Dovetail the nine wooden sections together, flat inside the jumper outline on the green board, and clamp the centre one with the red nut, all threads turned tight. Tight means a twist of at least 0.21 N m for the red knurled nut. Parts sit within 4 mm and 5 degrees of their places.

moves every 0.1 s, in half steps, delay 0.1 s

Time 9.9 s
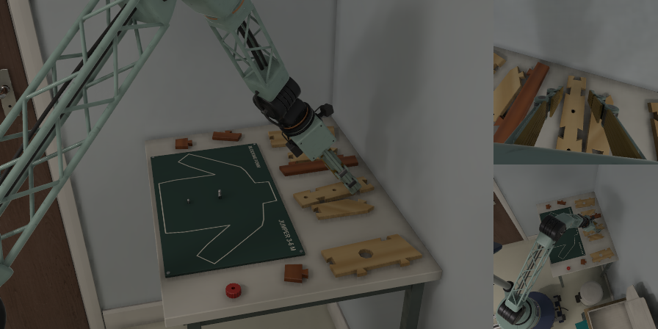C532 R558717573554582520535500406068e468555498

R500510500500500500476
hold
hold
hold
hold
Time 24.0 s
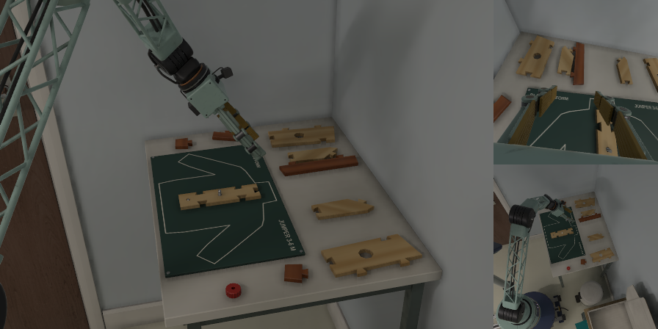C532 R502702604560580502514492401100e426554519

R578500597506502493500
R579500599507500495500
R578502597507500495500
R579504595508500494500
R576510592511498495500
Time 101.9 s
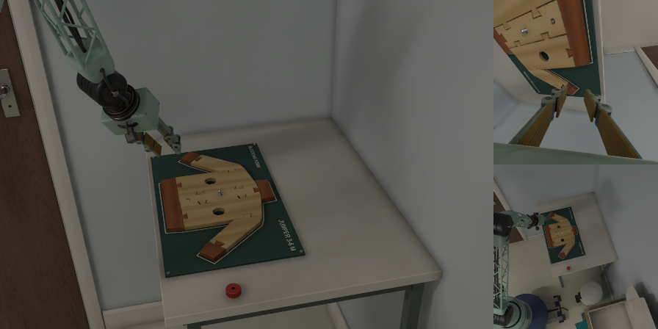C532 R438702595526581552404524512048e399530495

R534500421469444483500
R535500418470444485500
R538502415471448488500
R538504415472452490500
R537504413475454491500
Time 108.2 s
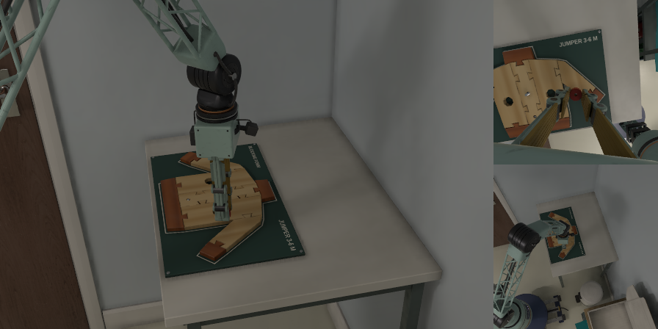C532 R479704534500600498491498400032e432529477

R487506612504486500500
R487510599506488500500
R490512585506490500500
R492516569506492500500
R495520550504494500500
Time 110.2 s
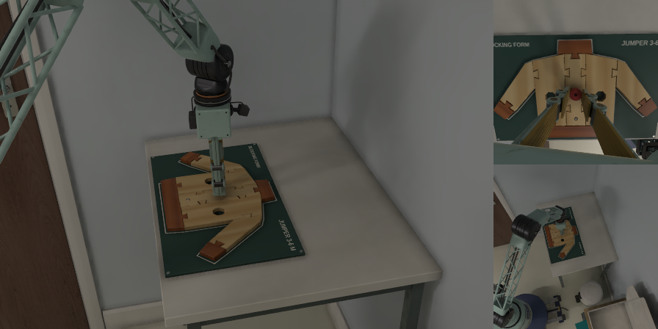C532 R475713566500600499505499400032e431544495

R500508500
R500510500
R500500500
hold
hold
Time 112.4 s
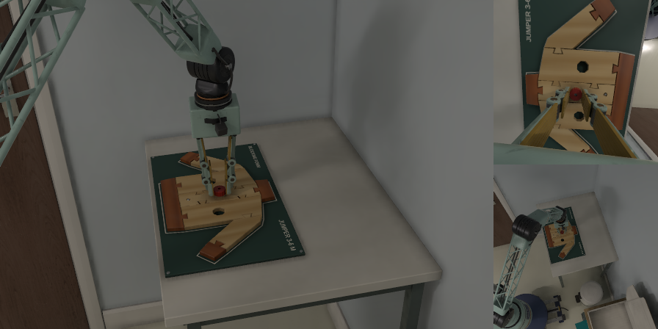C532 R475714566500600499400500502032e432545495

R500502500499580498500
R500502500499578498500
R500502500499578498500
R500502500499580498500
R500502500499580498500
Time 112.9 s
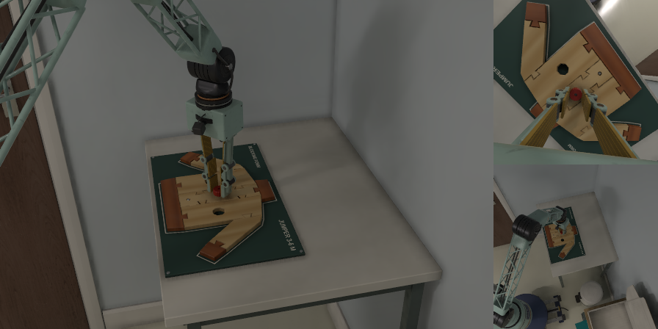C532 R475714566499600500424500565032e432545495

R500502500499578498500
R500502500499578498500
R500502500497578499500
R500500500498580501500
R500500500500580500500
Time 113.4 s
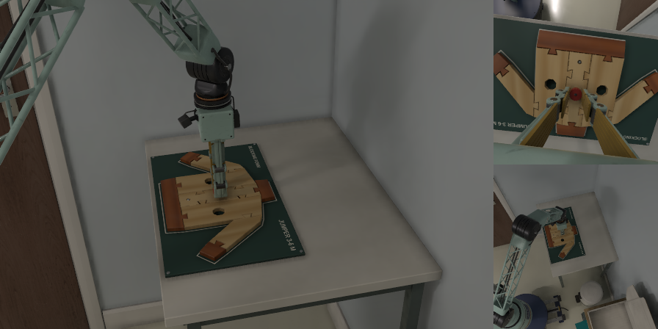C532 R475714566500600500489500599032e432545495

R500500500500580500500
R500500500498580501500
R502500499500578500500
R502500499500578500500
R500500500500580500500
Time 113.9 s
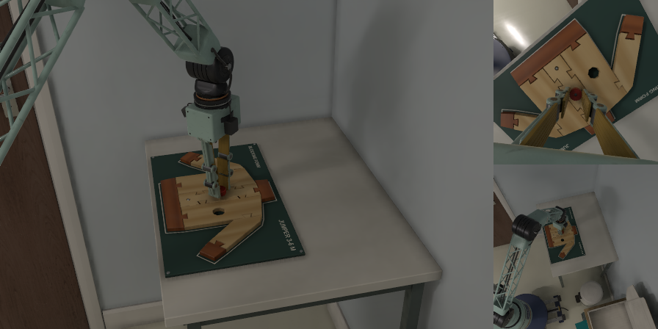C532 R475714566500600500561500579032e432545495

R500500500500578500500
R500500500500578500500
R502500499500580500500
R502500499500578500500
R502500499500562500500
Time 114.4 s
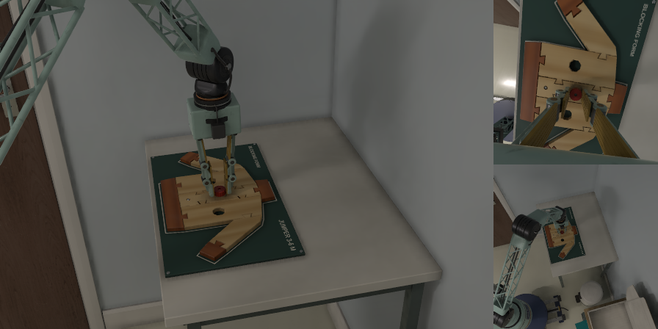C532 R475714566500600500600500508032e432545495

R500500500500544500510
R500500500500526500500
R500500500500510500500
R500500500500502500500
R500500500
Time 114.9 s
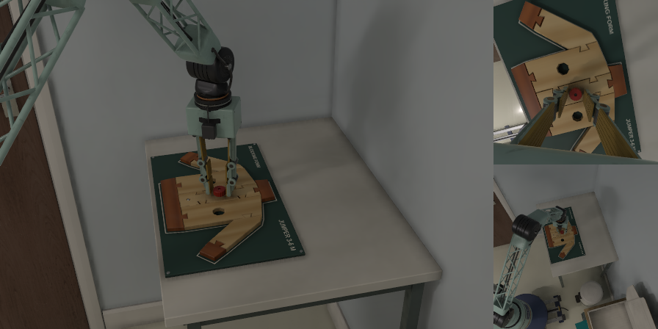C532 R475714566500600500598500479042e432545495

R500500500500500500500
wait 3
R500500500500466500500
R500500500500434500500
R500500500500422500500
R500500500500420500500
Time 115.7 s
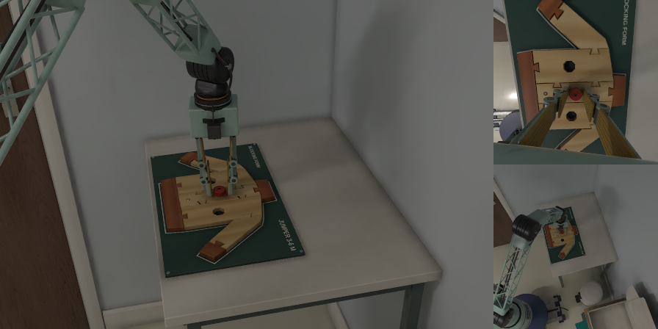C532 R475714566500600500599500511042e432545495

R500500500500420500500
R500500500500422500500
R500500500500422500500
R500500500498422501500
R500500500498422501500
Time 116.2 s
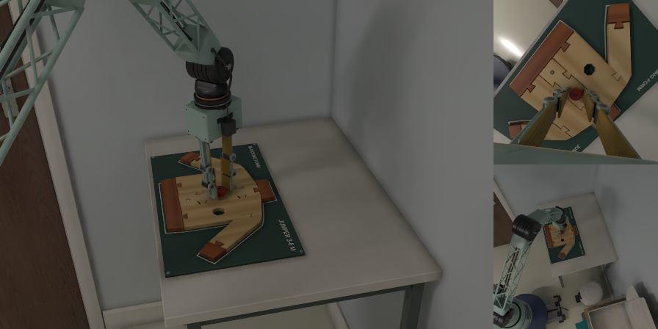C532 R475714566500600500565500576042e432545495

R500500500500422500500
R500500500501422502500
R500500500500422500500
R500502500500422500500
R500500500500422500500
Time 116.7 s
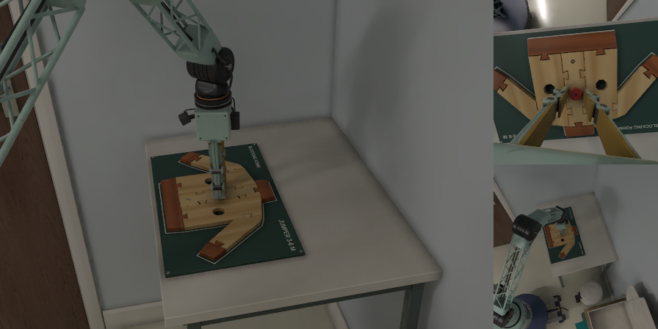C532 R475714566500600500488500599042e432545495

R502500499500422500500
R500500500500422500500
R500500500500422500500
R500500500500422500500
R500500500498422501500
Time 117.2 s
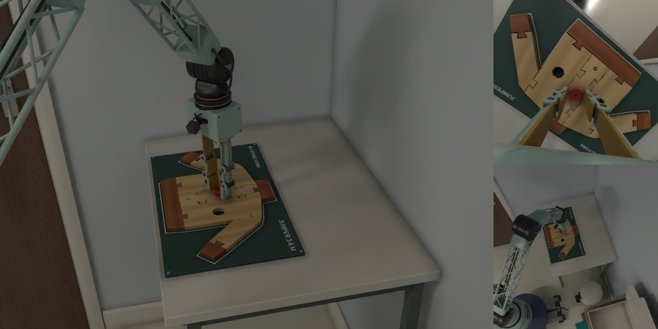C532 R475714566500600500428500570042e432545495

R500500500498422501500
R500500500500422500500
R500500500500422500500
R500500500500420500500
R500502500500422500500
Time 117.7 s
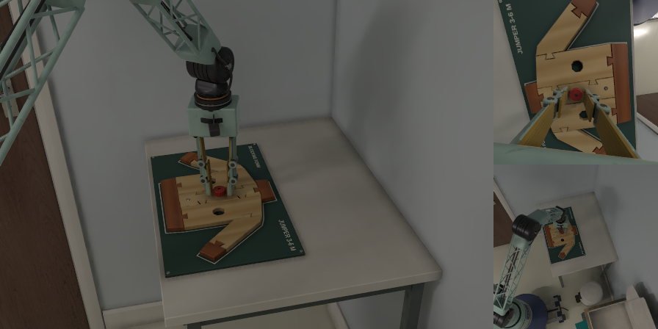C532 R475714566500600499400500494042e432545496

R499498498500422500500
R500498500500422500500
R500500500500422500500
R500500500500422500500
R500500500500420500500
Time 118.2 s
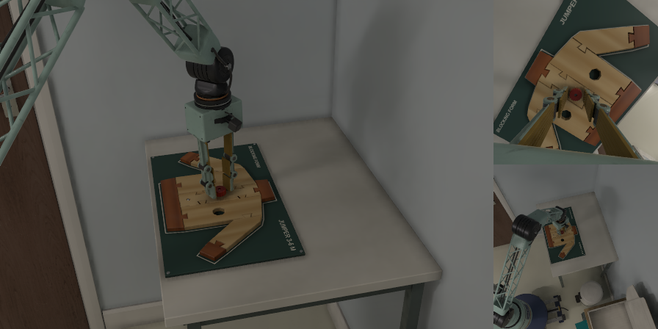C532 R475714566500600500426500433042e432545495

R500500500500422500500
R500500500500422500500
R500500500498422501500
R500500500498422501500
R500502500500422500500
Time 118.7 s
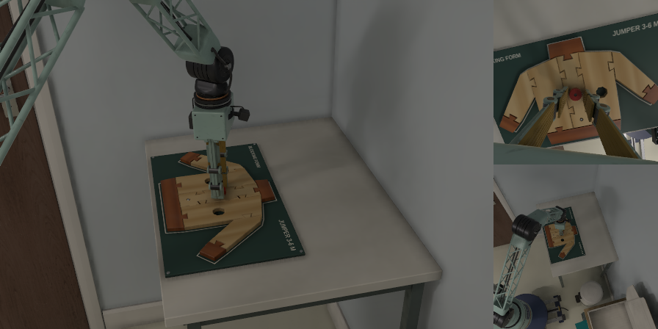C532 R475714566500600499493499400042e432545495

R500500500501422502500
R500500500501422502500
R500500500500434500500
R500500500500454500485
R500500500500474500500
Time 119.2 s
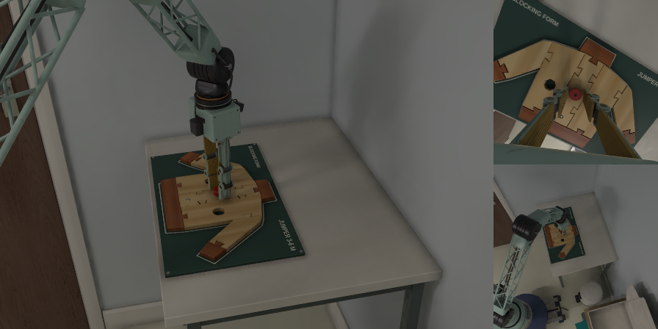C532 R475714566500600500560500420042e432545495

R500500500500488500500
R500500500500494500500
hold
hold
R500500500500502500493
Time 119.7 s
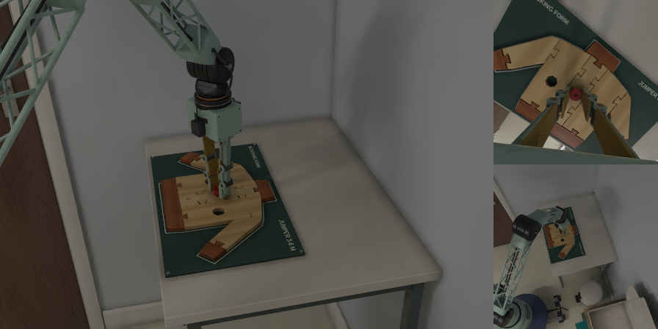C532 R475714566500600500565500424032e432545495

R500500500500502500504
hold
hold
R500500500500534500500
R500500500500566500500
R500500500500578500500
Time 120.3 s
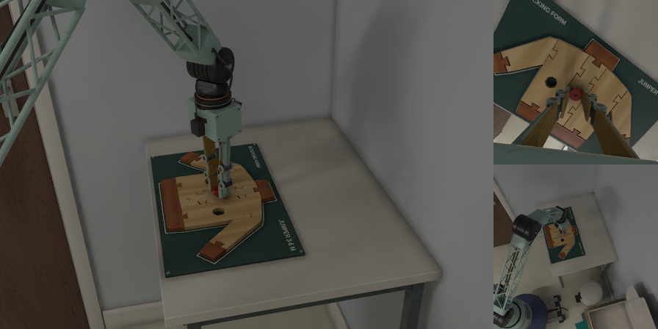C532 R475714566500600500550500413032e432545495

R500500500500578500500
R500500500500578500500
R500500500500580500500
R500500500500580500500
R500500500500578500500
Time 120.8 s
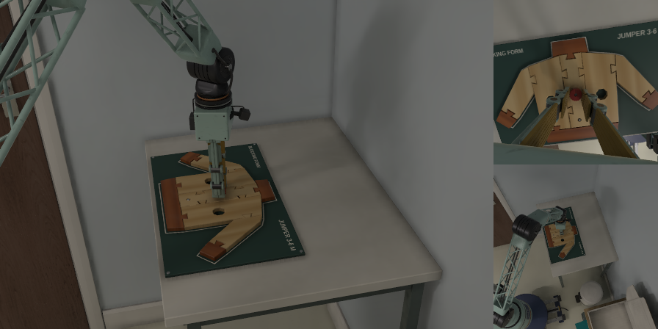C532 R475714566500600500477500403032e432545495

R500498500500578500500
R500498500499578498500
R500498500499578498500
R500498500500580500500
R500498500503580501500
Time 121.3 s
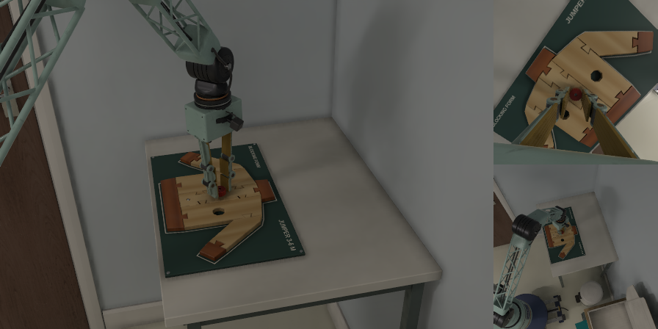C532 R475714566501600499421500438032e432545496

R500498500502578499500
R500498500499578498500
R500498500499578498500
R500498500500578500500
R500498500502578499500
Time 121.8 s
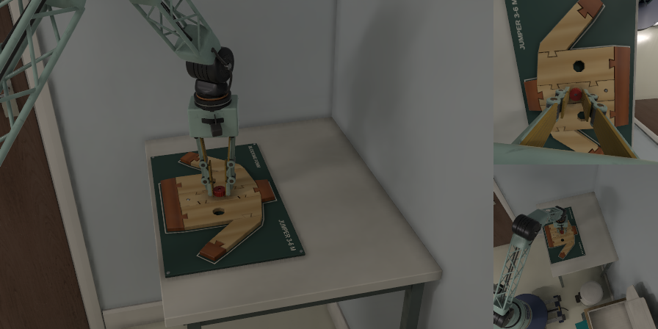C532 R475714566500600499400500509032e432545496

R500498500500578500500
R500498500500580500500
R500498500500572500500
R500498500500552500500
R502498499500534500500
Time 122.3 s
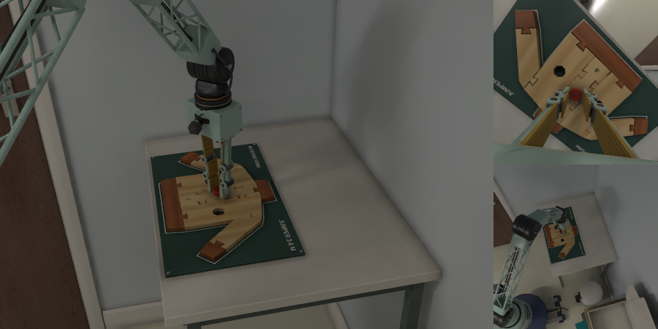C532 R475714566500600500432500574032e432545495

R502498499500526500500
R500498500500526500500
R500498500499526498500
R500498500499526498500
R502498499500526500500
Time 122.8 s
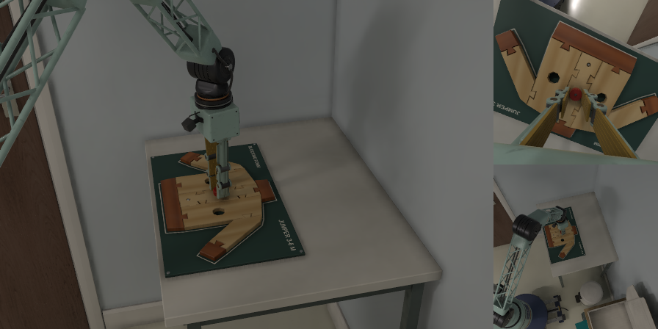C532 R475714566500600500458500591032e432545496

R502498499500526500500
R502498499500526500500
R500498500499526498500
R500498500500528500500
R500498500500528500500
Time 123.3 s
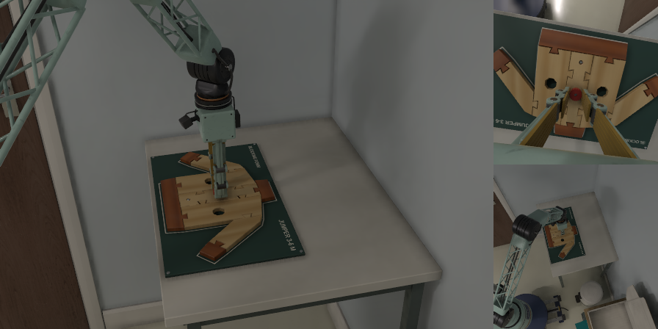C532 R475714566500600500483500598032e432545495

R502498499500526500500
R502498499499526498500
R500500500500496500500
hold
hold
